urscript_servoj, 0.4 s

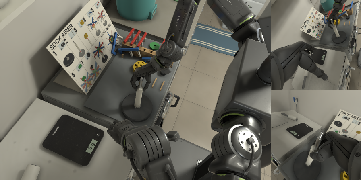R joints 115 28 -129 130 34 -39 127, 414 22 182, -12 41 -91, 96 29 1, 20, tips 12 23 104, 20 54 105, 5 55 105, -8 34 53, -18 33 49. L joints 102 97 -70 134 108 -81 7, 337 306 343, -6 5 -100, -82 57 8, 81, tips 13 10 103, 18 -89 104, 3 -90 105, -11 -90 102, -24 -88 86. Torso joints 786. Base. Camera 264 512 939, 18 -52 -83, -91 -42 7
servoj([2.0059, 0.4892, -2.2466, 2.2764, 0.5985, -0.6723, 2.2125]) # right
rq_move(193) # right
set_thumb([0.012, 0.023, 0.104]) # right
set_index([0.020, 0.054, 0.105]) # right
set_middle([0.005, 0.055, 0.105]) # right
set_ring([-0.008, 0.034, 0.053]) # right
set_little([-0.018, 0.033, 0.049]) # right
servoj([1.7797, 1.6843, -1.2244, 2.3464, 1.8859, -1.4152, 0.1169]) # left
rq_move(0) # left
set_thumb([0.013, 0.010, 0.103]) # left
set_index([0.018, -0.089, 0.104]) # left
set_middle([0.003, -0.090, 0.105]) # left
set_ring([-0.011, -0.090, 0.102]) # left
set_little([-0.024, -0.088, 0.086]) # left
set_torso([0.786])
set_base([0.000, 0.000, 0.0000])

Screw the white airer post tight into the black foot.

servoj([1.9521, 0.4088, -2.1570, 2.3358, 0.6449, -1.0494, 2.4973]) # right
rq_move(241) # right
set_thumb([0.014, 0.038, 0.100]) # right
set_index([0.019, 0.046, 0.103]) # right
set_middle([0.005, 0.047, 0.102]) # right
set_ring([-0.008, 0.034, 0.051]) # right
set_little([-0.017, 0.033, 0.046]) # right
servoj([1.7802, 1.6824, -1.2236, 2.3461, 1.8858, -1.4161, 0.1186]) # left
set_base([0.000, 0.000, -0.0004])
